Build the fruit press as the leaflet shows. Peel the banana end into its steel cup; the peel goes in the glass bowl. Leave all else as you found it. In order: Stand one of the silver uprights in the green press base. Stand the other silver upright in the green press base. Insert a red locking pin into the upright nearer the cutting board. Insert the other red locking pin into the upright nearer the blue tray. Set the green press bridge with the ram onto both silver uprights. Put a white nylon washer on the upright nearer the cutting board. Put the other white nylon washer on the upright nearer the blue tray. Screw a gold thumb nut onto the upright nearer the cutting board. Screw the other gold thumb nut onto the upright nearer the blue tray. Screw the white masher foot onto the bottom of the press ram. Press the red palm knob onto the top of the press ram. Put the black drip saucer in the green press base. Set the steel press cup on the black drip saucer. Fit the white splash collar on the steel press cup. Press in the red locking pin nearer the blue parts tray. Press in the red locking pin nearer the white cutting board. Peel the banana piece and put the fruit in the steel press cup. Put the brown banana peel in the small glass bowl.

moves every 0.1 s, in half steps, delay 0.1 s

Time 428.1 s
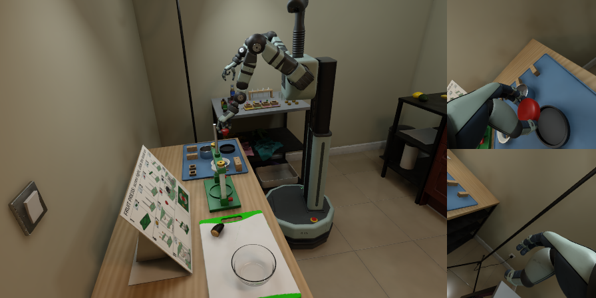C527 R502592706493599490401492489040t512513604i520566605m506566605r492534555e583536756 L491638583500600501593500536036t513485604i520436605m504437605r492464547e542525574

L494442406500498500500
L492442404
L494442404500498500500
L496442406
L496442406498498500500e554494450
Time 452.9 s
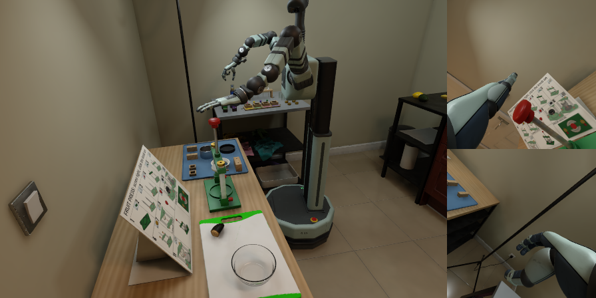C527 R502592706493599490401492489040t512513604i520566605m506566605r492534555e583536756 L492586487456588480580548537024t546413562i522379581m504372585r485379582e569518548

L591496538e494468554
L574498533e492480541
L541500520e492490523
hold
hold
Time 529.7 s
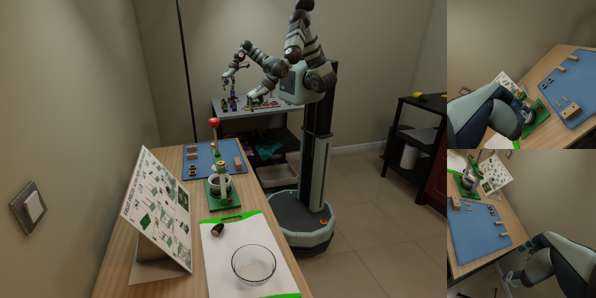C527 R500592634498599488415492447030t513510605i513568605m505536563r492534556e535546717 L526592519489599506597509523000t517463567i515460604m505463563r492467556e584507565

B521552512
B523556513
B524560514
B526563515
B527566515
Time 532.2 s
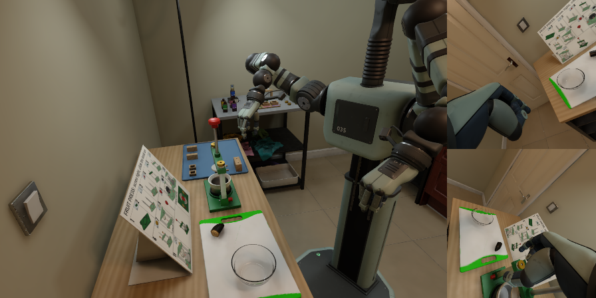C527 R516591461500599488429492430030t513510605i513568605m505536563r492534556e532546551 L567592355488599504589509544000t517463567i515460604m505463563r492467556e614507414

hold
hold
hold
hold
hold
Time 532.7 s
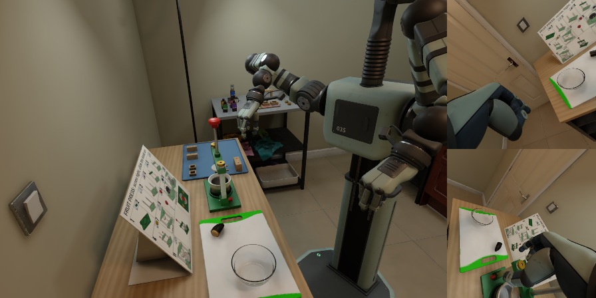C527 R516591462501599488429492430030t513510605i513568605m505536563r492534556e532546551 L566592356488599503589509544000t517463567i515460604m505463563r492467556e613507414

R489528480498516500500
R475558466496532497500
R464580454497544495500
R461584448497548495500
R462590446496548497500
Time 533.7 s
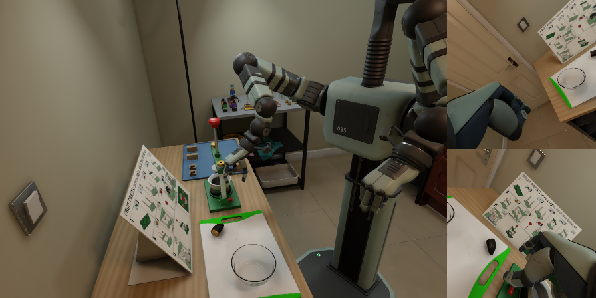C527 R498630439497598483400496494030t513510605i513568605m505536563r492534556e517541496 L567592355488599503589509544000t517463567i515460604m505463563r492467556e613507414

R459586447496548497500e495570384
R461586448494548497500e504576395
R463580452494546499500e510578410
R468570459496540499500e513578425
R480542475498524500500e511552455
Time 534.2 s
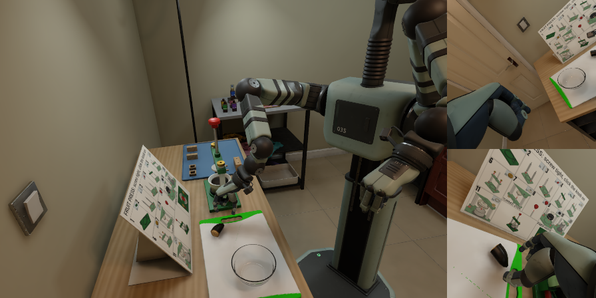C527 R488651425492598481406499534030t513510605i513568605m505536563r492534556e518560471 L567592355488599503589509544000t517463567i515460604m505463563r492467556e614507414

Re507516483
hold
hold
hold
hold
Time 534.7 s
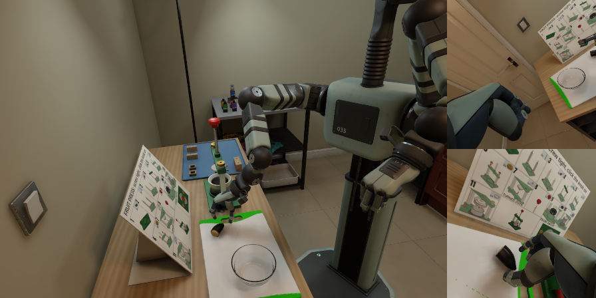C527 R487653424492598481407499538030t513510605i513568605m505536563r492534556e519562468 L567592355488599503589509544000t517463567i515460604m505463563r492467556e614507414

hold
hold
hold
R499498504
hold
R498500502
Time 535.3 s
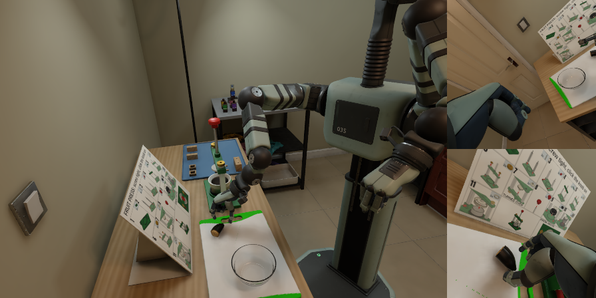C527 R486653424492598481407499538030t513510605i513568605m505536563r492534556e519562469 L567592355488599503589509544000t517463567i515460604m505463563r492467556e614507414

hold
hold
R489516508499506494500
R476534514498510490500
R478540515497508491500
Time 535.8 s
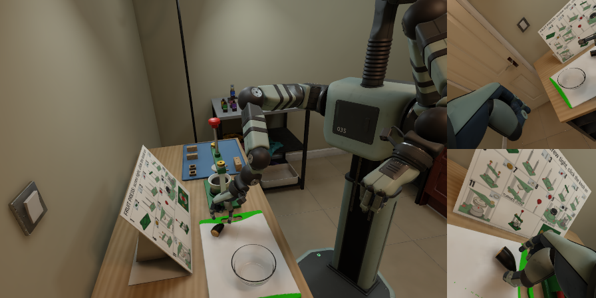C527 R484656425494598481408502540030t513510605i513568605m505536563r492534556e518565469 L567592355488599504589509544000t517463567i515460604m505463563r492467556e614507414

R491536507
R500532502
R504528501
R502516500
R502506500
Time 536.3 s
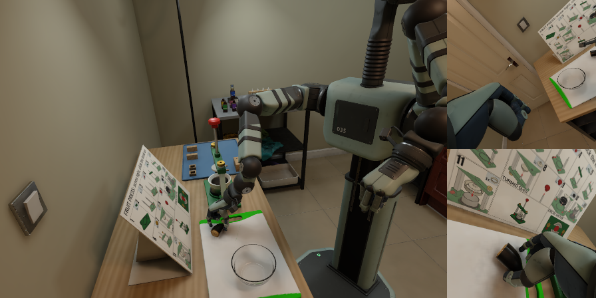C527 R482665426496598480409505542030t513510605i513568605m505536563r492534556e518570469 L567592355488599503589509544000t517463567i515460604m505463563r492467556e614507414

hold
hold
Rt500504500i500496500
Rt500505500i500495500
Rt500505500i500495500
Rt500505500i500495500
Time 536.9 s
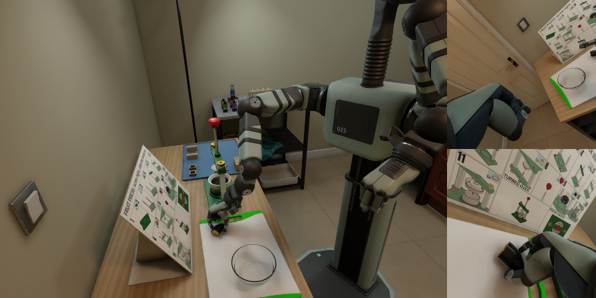C527 R482665426496598480409505542024t513514605i513565605m505536563r492534556e518570468 L567592355488599503589509544000t517463567i515460604m505463563r492467556e614507414

Rt500504500i500496500
Rt500504500i500496500
Rt500505500i500496500
Rt500505500i500496500
Rt500505500i500496500
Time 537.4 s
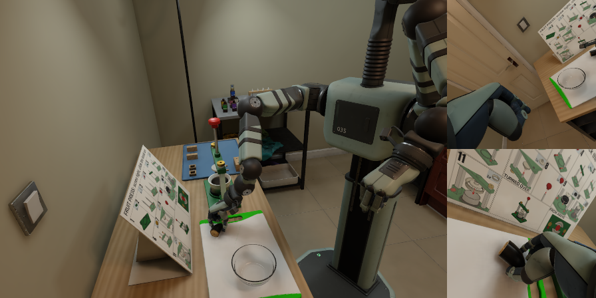C527 R482665426496598480409505542015t513520605i513560605m505536563r492534556e518570468 L567592355488599503589509544000t517463567i515460604m505463563r492467556e614507414

Rt500505500i500496500
Rt500505500i500496500
Rt500502499i500498499r500500499
Rt500506498i500494499m500500498r500500498
Rt500508497i501492498m500500497r500500497
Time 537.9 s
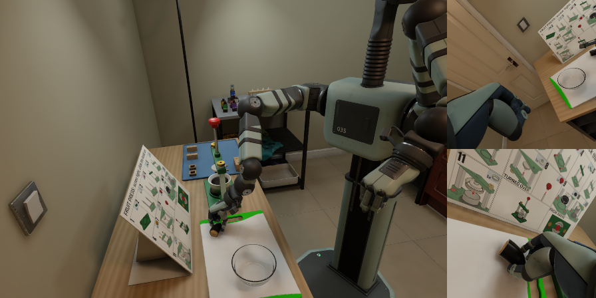C527 R482665426496598480409505542010t513524604i513557605m505536562r492534555e518570468 L567592355488599503589509544000t517463567i515460604m505463563r492467556e614507414

Rt500504499i500495499
Rt500502500i500497500m500500497r500500498
Rm500500497r500500498
hold
Rt501505499i501496499r500501498
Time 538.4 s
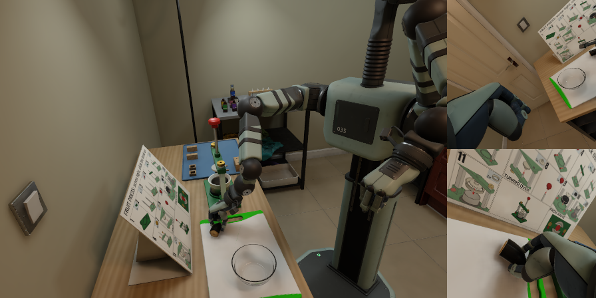C527 R482665426496598480409505542009t513524604i513556605m505536557r492534551e518570468 L567592355488599503589509544000t517463567i515460604m505463563r492467556e614507414

hold
hold
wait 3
Lt500500501i499498501
Lt500501513i498487503
Lt498514531i498470503
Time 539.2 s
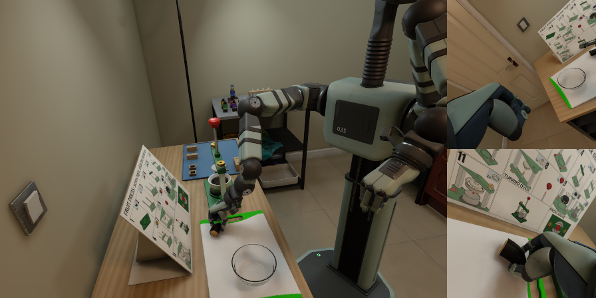C527 R482665426496598480409505542009t513525604i513555605m505536557r492535550e518570468 L567592355488599503589509544000t517463568i514458605m505463563r492467556e614507414

Lt496537535i499459500
Lt496542523i499462496
Lt497535507i500475496
Lt499518498
hold
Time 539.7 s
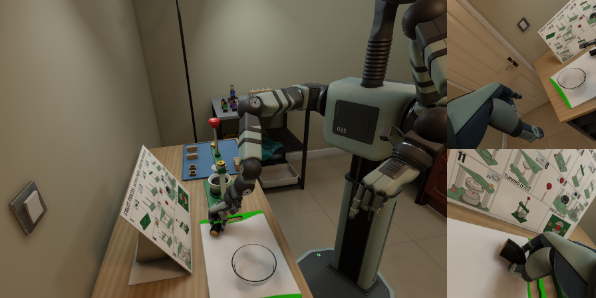C527 R482665426496598480409505542009t513525604i513555605m505536557r492535550e518570468 L567592355488599503589509544055t513506605i512414605m505463563r492467556e614507414

hold
Lt500501500
hold
hold
hold
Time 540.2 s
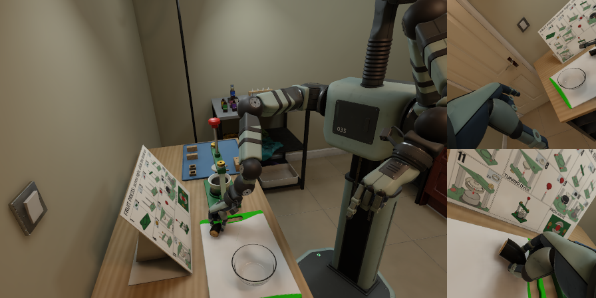C527 R482665426496598480409505542009t513525604i513555605m505536557r492535550e518570468 L567592355488599503589509544061t513511603i513411604m505463563r492467556e614507414

R502488502 L493510505513480496500t500497501i500509502
R502474500 L483522506528460490500t500495502i500510502e477510503
R502458498500498500500 L474530508534450487500i500509501e483508491
R505448495498492498500 L475530506536446487500t500495501i500505500e495504477
R516456474493474495500 L477530507536446487500t500495500i500504500e490508472
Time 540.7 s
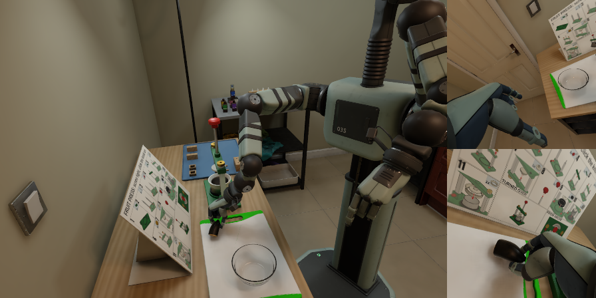C527 R482659425496598480409505541003t514528604i514552604m505536557r492535550e517565470 L563597357492598520574493566051t513506605i513421605m505463563r492467556e611508413

R527470454487456490500t499501500 L479530507538446488500t500496500i500505500e478514470
R533482442484446487500t499499501i499501501m500500505r500499505 L478532509539446486500t500497500i500505500
R525488453485454490500t499501501i499499501 L481526507530456488500t500496500i500505500
R514496476491474495500t500502501i500498501 L489514504515476494500i500505500
Rt500504500i501496500 Lt500497500i500505500
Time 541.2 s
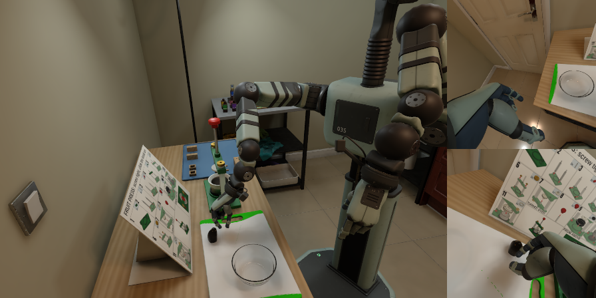C527 R489653414513595472401515505003t513529604i513553605m505536561r492534555e515560478 L557604359488589545538463585041t513500605i513428605m505463563r492467556e607511407

Rt500505500i501495500 Lt500497500i500505500
Rt499505500i500495500 L504498503500500500500t500497500i500505500
Rt500504500i500495500 Lt500497500i500505500
Rt500504500i500495500 Lt500497500i500505500
Rt500502499i500497499 Lt500497500i500505500
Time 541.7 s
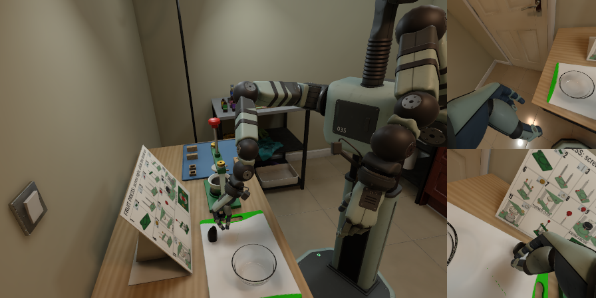C527 R489653414513595471401515504000t513535605i514546606m505536562r492534555e515560478 L557605359487588545537462585032t513495605i513436605m505463563r492467556e607511407

Rt501508497i502492497m500500499r500500499 Lt500497500i500505500
Rt501509497i502490497m500500497r500500497 Lt500497500i500505500
Rt501506498i501496498 L504498501t500496500i500505500
Rt501505499i500498499 Lt500496500i500505500
Lt500496500i500505500
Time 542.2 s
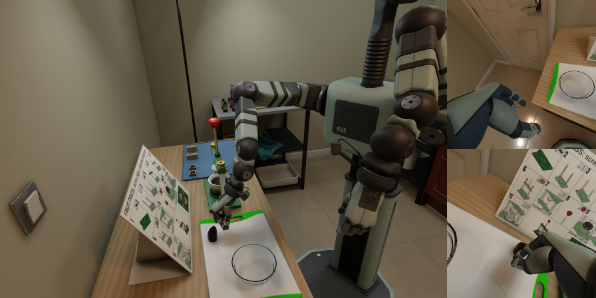C527 R489653414513595471401515504000t512535605i515543605m505536559r492534553e515560478 L557605359487588545537462585024t513490605i513443605m505463563r492467556e607511407

Rt500504499i500499500 Lt500495500i500505500
Rt500502499i500501500m500500501r500500502 Lt500495500i500505500
Rt500504498i500499499m500500502 Lt499494500i500506500
Rt501505498i501497499m500500501r500500501 Lt499494500i500506500
Lt500494500i501506500
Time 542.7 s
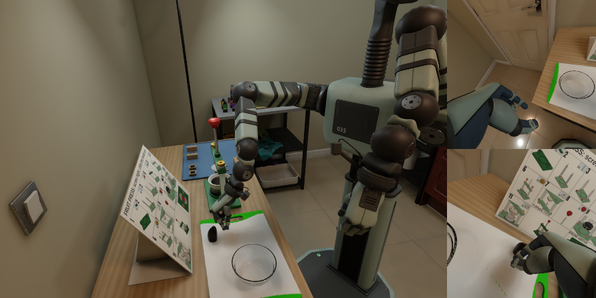C527 R489653414513595471401515504000t512534605i514542605m505536560r492534554e515560478 L557605359487588545537462585013t513483605i513450606m505463563r492467556e607511407

Rt500504499m500500499r500500499 Lt500493500i501506500
Ri500499500 Lt500493499i501505499
Lt500493499
Rt501506498i500498499 Lt500494500
Ri501496498m500500499r500500499
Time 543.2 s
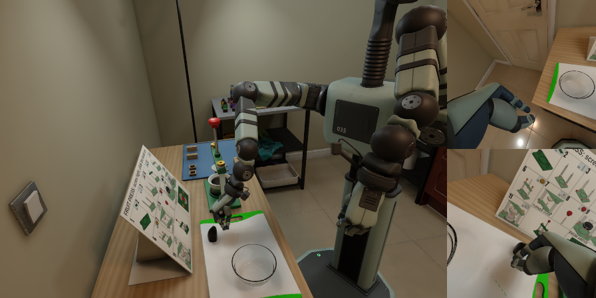C527 R489653414513595471401515504000t512534605i515543606m505536560r492534553e515560478 L557605359487588545537462585000t513473604i515461604m505463563r492467556e607511407

R500492502500502502500t500503499i500498499 Lt500496500
R493482505497504506500t500490501i499510502m500500501r500500501 Lt500494500
R489474508493506509500t500478500i498522501m500500503r500500503 Lt500494500
R486474512493508509500t500475500i498525500 Lt500493500
R482480513493510509500 Lt500497499i499499500
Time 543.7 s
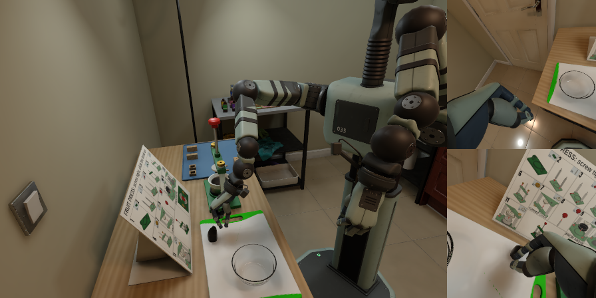C527 R487649415509594467401511506012t512522605i514557607m505536561r492534554e515557480 L557605359487588545537462585000t512469605i515460605m505463563r492467556e607511407

R480488513492510511500i499508498 Li499499501
R478496513492508511500i500502499 Lt501497499
R478500513493508509500t501499500 Lt501494498i500502499
R478504513493508509500 Lt501493498i501505498m501500498r500500498
R480506513493508509500t501501500i500499500 Lm501500497
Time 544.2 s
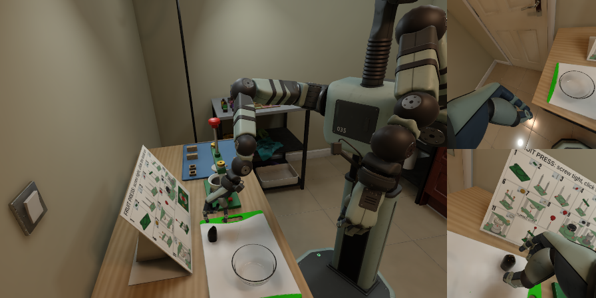C527 R480648418497592460401503515031t513509605i513569605m505536562r492534555e513558483 L557605359487588545537462585000t512467605i514458605m505463562r492467555e607511407

R484508510495506507500t500501500 Lr500500497
R493512507497504504500 Lm500500497
R500510502 Lr500499498
R502504500 Li501504499m500500498
Lt501495498r500499499
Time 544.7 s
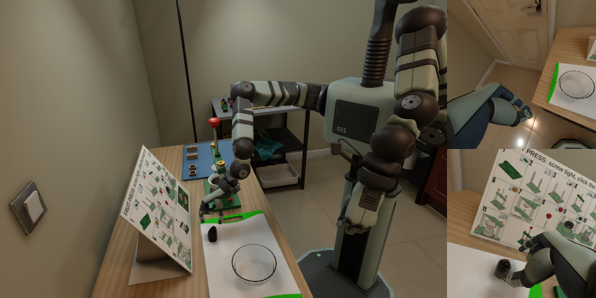C527 R477650419493591458402500518030t513510605i513569605m505536562r492534555e513560483 L557605359487588545537462585000t512467605i514458605m506463558r492466552e607511407

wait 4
Lt500496499i500503499
hold
hold
hold
Lt501496498
hold
hold
hold
R505520495t500502500i500498500
R507540491t500503500i500497500
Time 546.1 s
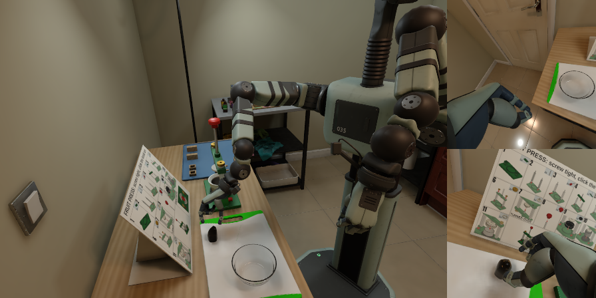C527 R477650419493591458402500518030t513510605i513568605m505536562r492534555e513561482 L557605359487588545537462585000t512467604i515458605m506463558r492465551e607511407

R506546489t500506500i500494500m500500498r500500498
R502536488t500501500i500499500m500500501r500500501
R502528490500500502500i500501500m500500501r500500501 Li501502499
R501524492r500500501
hold
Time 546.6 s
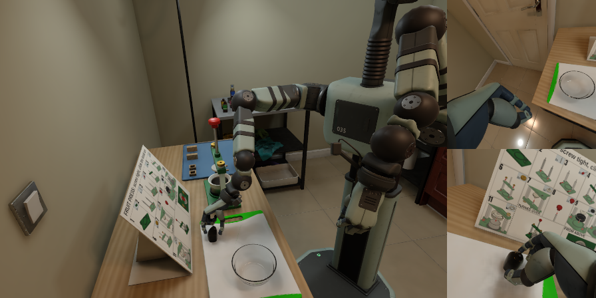C527 R478661416492591458402500518026t513513605i513566605m505536562r492534556e514569477 L557605359487588545537462585000t512467604i515459605m506463558r492465551e607511407

R502504498
hold
Lt501496499
hold
R502498502t500502500i500498500
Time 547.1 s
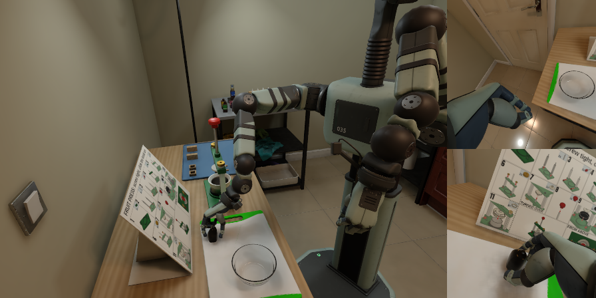C527 R478662415492591458402500518027t513512605i513566605m505536562r492534556e514569477 L557605359487588545537462585000t512468604i515460605m506463558r492465551e607511407

Rt500505500i500495500 Lt500496498
Rt500505500 Li500499499
Rt500505500i500495500
Rt500501500i500498500
Rt500505499i500494499m500500498r500500498
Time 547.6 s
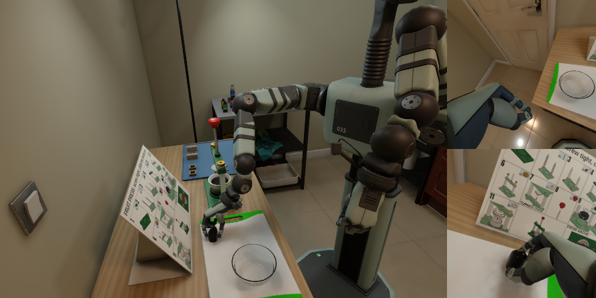C527 R478662415492591458402500518019t513517605i513561605m505536562r492534556e514569477 L557605359487588545537462585000t512469604i515460605m506463558r492465551e607511407

Rt500502500i500498500m500501500r500499500
Rt500503499i500497499
Rt500504499i500496499m500500498r500500498
Rt500505499i500495499
hold
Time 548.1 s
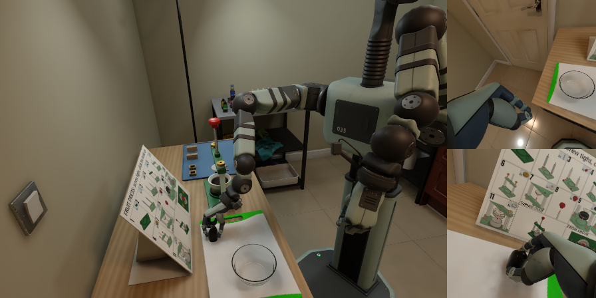C527 R478662415492591458402500518017t513519604i513559605m505537560r492534553e514569477 L557605359487588545537462585000t512469604i515460605m506463558r492465551e607511407

Rm500500497r500500498
hold
Ri501495499r500501498
R502494500m500500498
R502490500 Li500499500
R502488500t500505499r500501499
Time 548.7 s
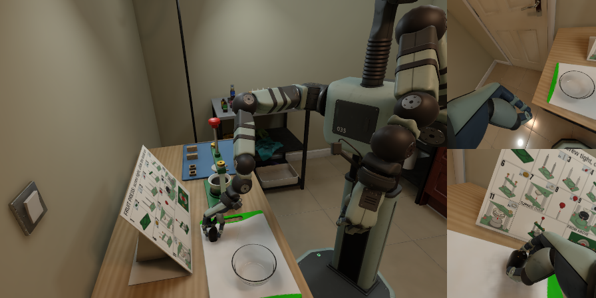C527 R478662415492591458402500518017t513519604i513559605m505537557r492535551e514569477 L557605359487588545537462585000t512469604i515460605m506463558r492465551e607511407

R502488502 Lt500496499
R502488502
R502488502
R502488500
R502490500
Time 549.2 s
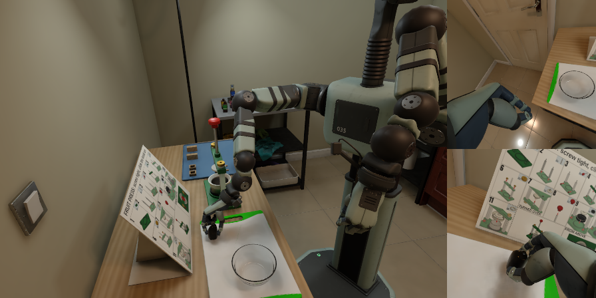C527 R478659415492591458402500518016t512519604i513559605m505537556r492535550e514567478 L557605359487588545537462585000t512469604i515460605m506463558r492465551e607511407

R502492500
hold
hold
hold
hold
R519496509484490498500
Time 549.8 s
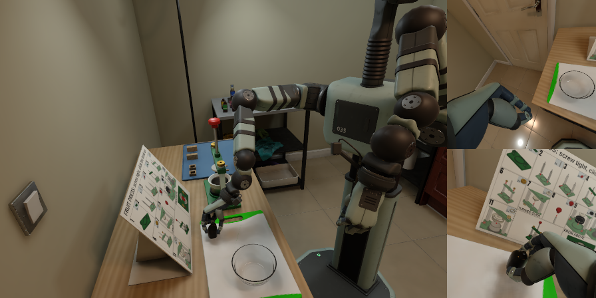C527 R478658415492591458402500518016t512519604i513559605m505537556r492535550e514566478 L557605359487588545537462585000t512469604i515460605m506463558r492465551e607511407

R538494514468480497500 Li500498500
R549492522458476496500 Lt500497499i500498500
R554492520452474495500
R556494519452472495500 Li500499500
R554500518454472495500
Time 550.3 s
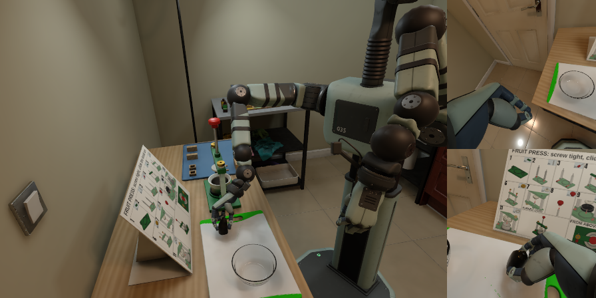C527 R490656418507571430400506496016t512519604i513559605m505537556r492535550e509567498 L557604360487588545537462585000t511469604i516460605m506463558r492465551e607511407

R552504516456474497500
R550508516458476498500e499574534
R549510513462478496500e503578523
R547514513464480497500
R545514511466482497500
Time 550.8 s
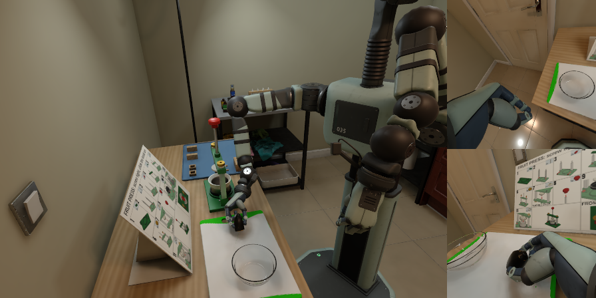C527 R502658422526543414404504473016t512519604i513559605m505537556r492535550e509584506 L557605359487588545537462585000t511469604i516460605m506463558r492465551e607511407

R543516511468482497500
R529508506478488499500 Li500499500
hold
Lt501496499
Rt501505500
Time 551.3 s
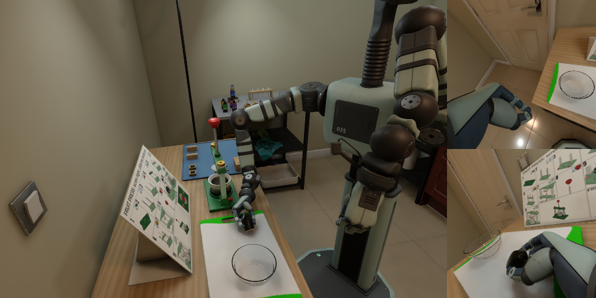C527 R508660423534529411406500465016t512519604i513559605m505537556r492535550e511594506 L557605359487588545537462585000t512469604i516460605m506463558r492465551e607512407

hold
hold
R502500500
R502502500
R502504500
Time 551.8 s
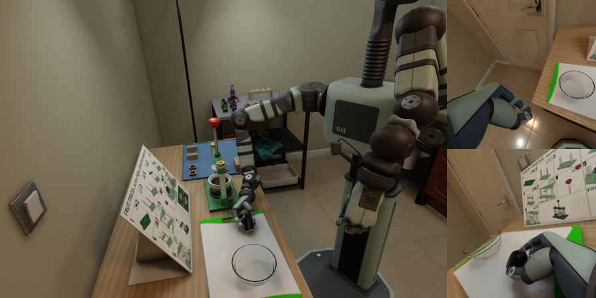C527 R508660423534529411406500465016t513519605i513559605m505537556r492535550e511594506 L557605359488588545537462585000t512469604i516460605m506463558r492465551e607512407

R502504500
R502504500
R502502498
R504504499
R502498500
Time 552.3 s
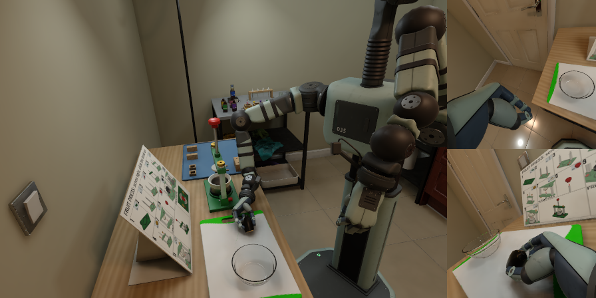C527 R508662423534529410406500465017t513519605i513559605m505537556r492535550e511595506 L557605359487588545537462585000t512469604i516460605m506463558r492465551e607512407

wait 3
Li500498500
Li500498500
Li500499500
R502498502498500500500
R501500504496500499500
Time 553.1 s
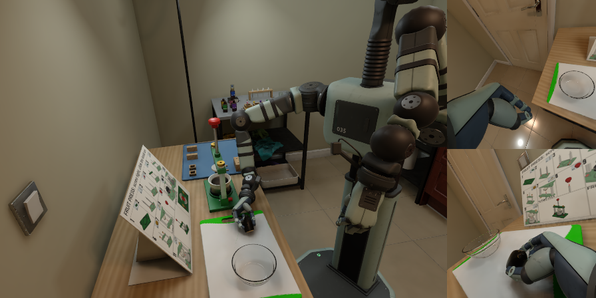C527 R508661423534529410406500465016t513519605i513559605m505537556r492535550e511595506 L557605359487588545537462585000t512469604i516460605m506463558r492465551e607512407

R501500506494500499500
R501500506494500499500
R501500506
R501500504496500499500
Li500498500
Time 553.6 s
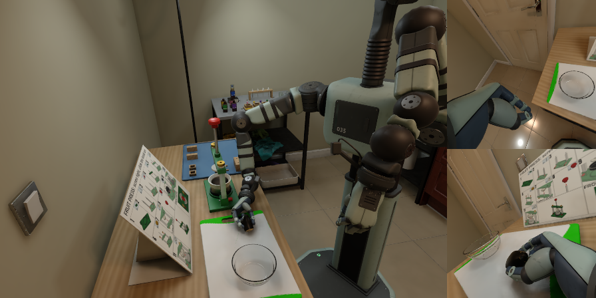C527 R508661425534525409406500465016t513519605i513559605m505537556r492535550e512597507 L557605359487588545537462585000t512469604i516460605m506463558r492465551e607512407

Li500498500
Lt500497499i500498500
Li500499500
hold
Rt500504499i500496500
Rt500502500i500499500
Rt500499500i500500499
Ri500500499
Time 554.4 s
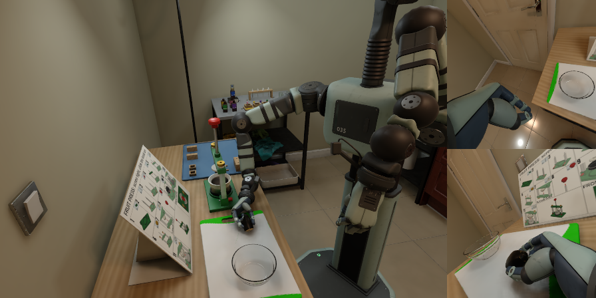C527 R508662425534524409406500465017t513519605i513560605m505537556r492535550e512598507 L557605359487588545537462585000t512469604i516460605m506463558r492465551e607512407

Rt500499500i500501500
Rt500499500
Rt500497500i500503501
Rt500493500i500506500m500500502r500499501
Rt500493500i500507500m500500504r500499503
